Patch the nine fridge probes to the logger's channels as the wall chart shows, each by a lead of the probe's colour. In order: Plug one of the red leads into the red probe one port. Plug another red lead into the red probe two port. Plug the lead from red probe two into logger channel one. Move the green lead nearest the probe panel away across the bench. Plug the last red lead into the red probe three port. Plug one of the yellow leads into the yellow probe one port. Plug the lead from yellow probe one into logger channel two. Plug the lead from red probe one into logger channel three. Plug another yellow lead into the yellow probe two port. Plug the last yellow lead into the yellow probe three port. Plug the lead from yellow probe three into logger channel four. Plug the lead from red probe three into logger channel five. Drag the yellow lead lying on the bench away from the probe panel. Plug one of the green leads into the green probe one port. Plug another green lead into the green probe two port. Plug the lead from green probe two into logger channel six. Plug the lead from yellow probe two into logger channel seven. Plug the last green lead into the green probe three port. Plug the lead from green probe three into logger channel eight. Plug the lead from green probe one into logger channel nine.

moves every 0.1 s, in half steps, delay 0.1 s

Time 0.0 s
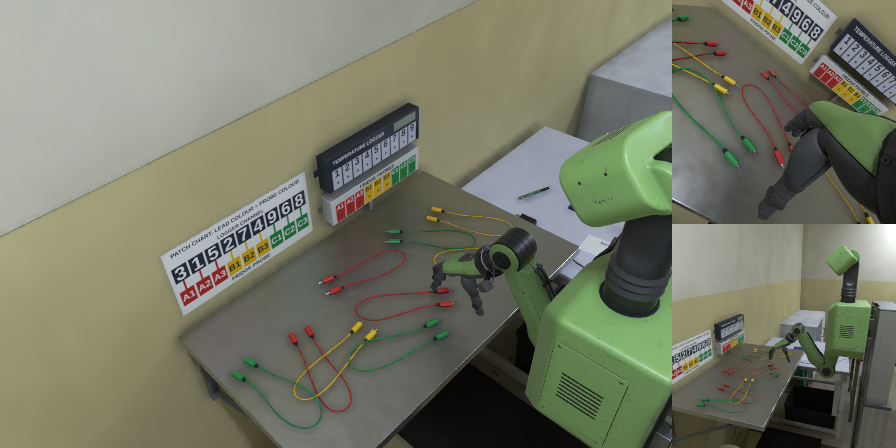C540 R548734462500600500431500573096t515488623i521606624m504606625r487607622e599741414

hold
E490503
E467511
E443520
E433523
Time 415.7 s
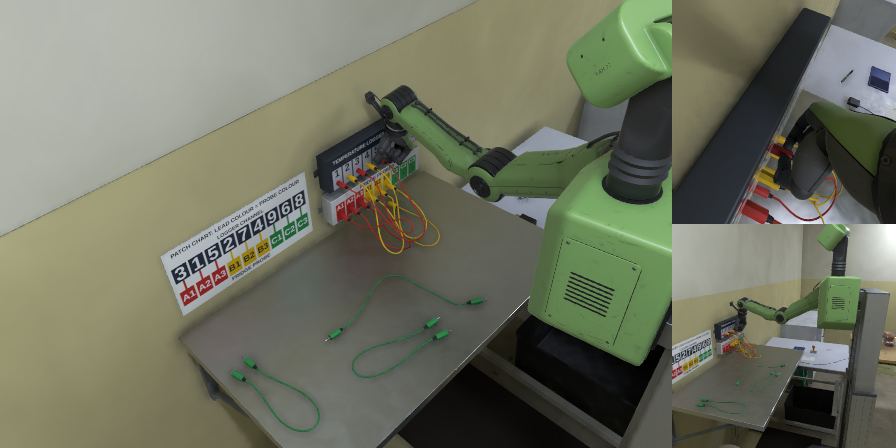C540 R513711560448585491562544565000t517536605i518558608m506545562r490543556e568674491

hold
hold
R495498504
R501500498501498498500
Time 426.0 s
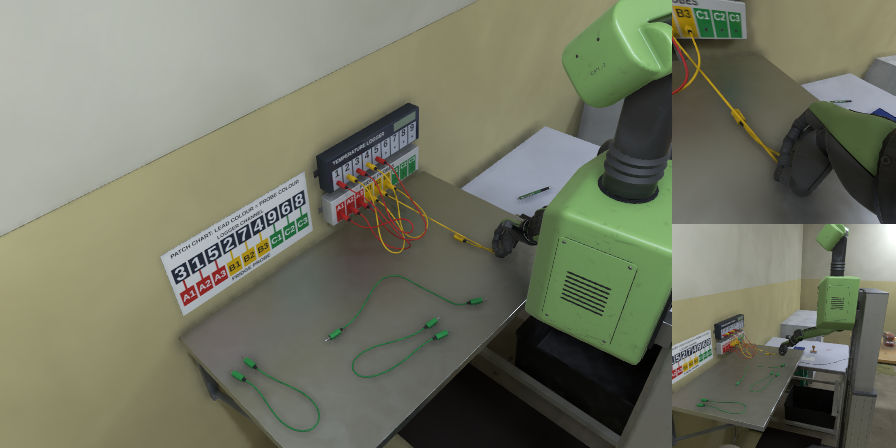C540 R582756518460592503514503599000t518539606i519552608m506544566r490542559e660690456

R496502503t501513493i503487491
R489502508t503520486i505481484
R485500512503500499500t503523483i505478481m500500499r500500499
R482500513t503522484i505479482
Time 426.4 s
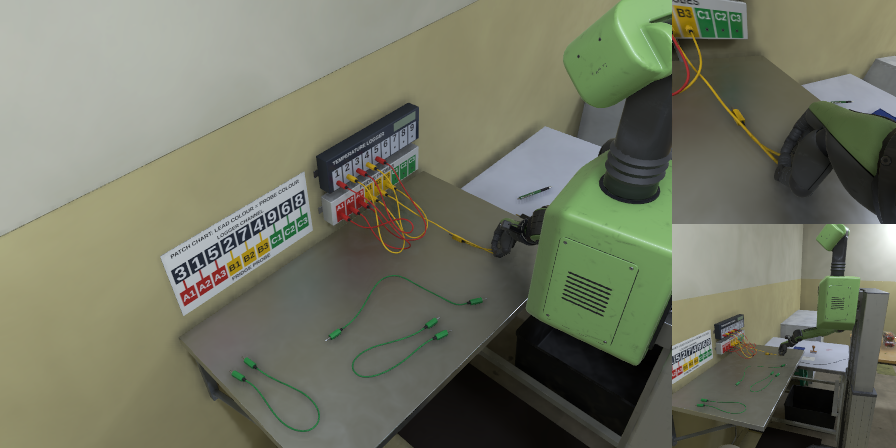C540 R581756519461592504514502599000t518539606i519551608m506544565r490542558e658692455

R486500509t502516489i503486488m500500501r500500501
Rt500502498i500501496m500500502r500499505
Rt499492500i498512499m500500506r500500506
Rt499489501i498513500m500499504r500499506
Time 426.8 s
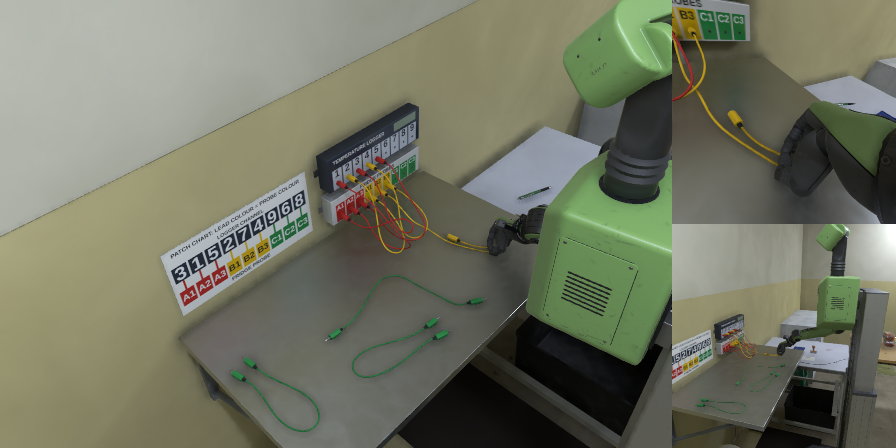C540 R579756520461592504514501599000t518539605i519555606m507544567r490542562e656694455

Rm500500503r500499504
Rt500494501m500500502
Ri500501500m500500504
Rt500492500i500504500
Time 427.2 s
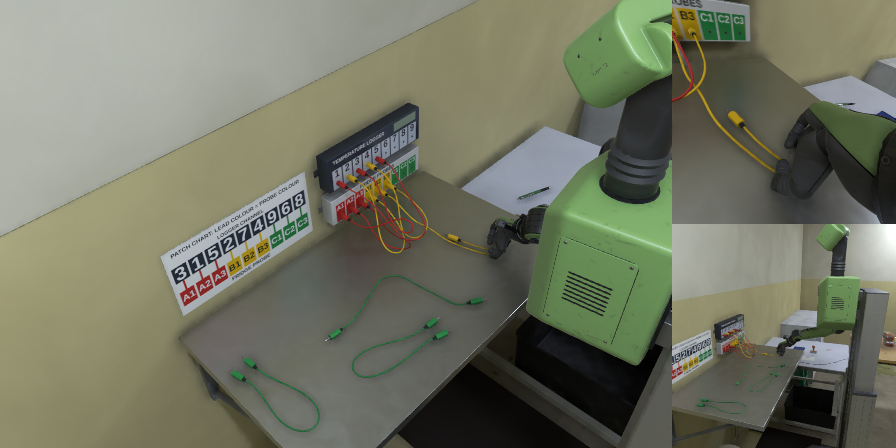C540 R579756520461592504514501599010t518529606i517565608m507544572r490541566e656694455

R500492500t499484501i499512500
R500482500502502501500t497479504i498516505
R501476503t497484505i498512505
R501476503t499496503
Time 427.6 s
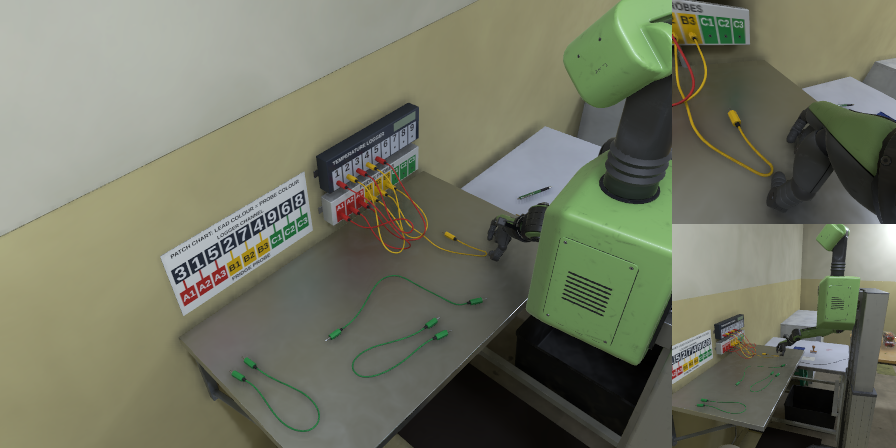C540 R579753520460592505515501599038t515509610i516580612m507544574r490541566e657692457

R500476500503500499500t500503502
R500474500
R500472500502500501500
R500470500502500501500
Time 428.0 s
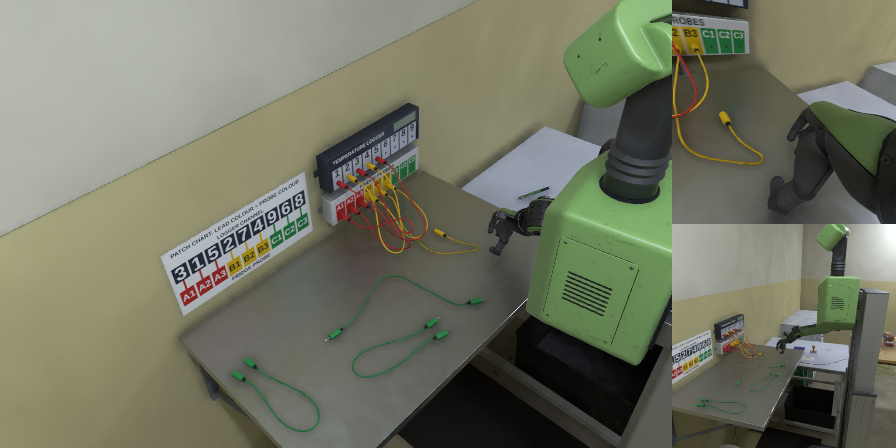C540 R579747521460592507515499599036t515511612i515582613m507544574r490541566e660688459

R500468500502500501500
R498466499504500502500
R498470499
R499472497503500499500
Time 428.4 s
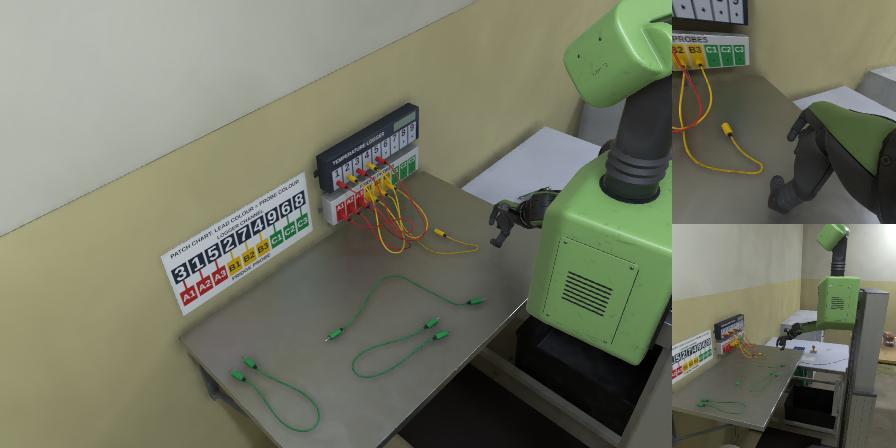C540 R579741521460591509515497599036t515512612i515582613m507544574r490541566e662683463

R499482497
hold
hold
R481500490498502504500t501505495i501496495
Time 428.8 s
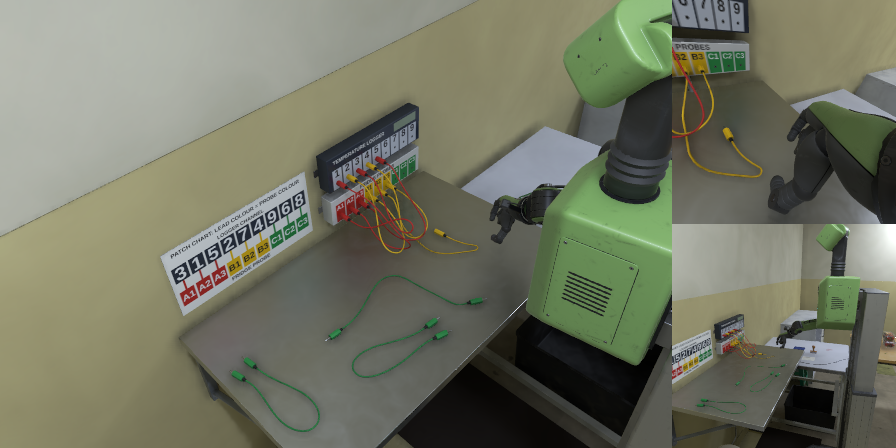C540 R579739520460591509515496599036t515512612i515582613m507544574r490541566e663682465

R459498478496502507500t502512495i502489495
R436496466495500509500t501511496i501489496
R420492460493498510500t501510498i501491499
R412488456492498511500t501508499i501495500
